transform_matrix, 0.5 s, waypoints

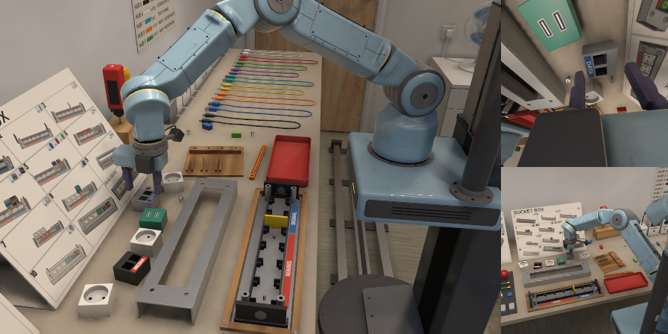R 620 296 903, 1 0 -100, 99 -10 1, 54. Base. Camera 331 1052 1405, 10 -86 -50, -99 -12 1
matrix: 0.102 0.995 0.005 0.620 0.995 -0.102 0.002 0.296 0.002 0.005 -1.000 0.903; gripper: 0.054
base: 0.000 0.000 0.000

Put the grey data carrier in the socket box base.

matrix: 0.103 0.995 -0.003 0.621 0.995 -0.103 0.001 0.296 0.001 -0.003 -1.000 0.880; gripper: 0.053
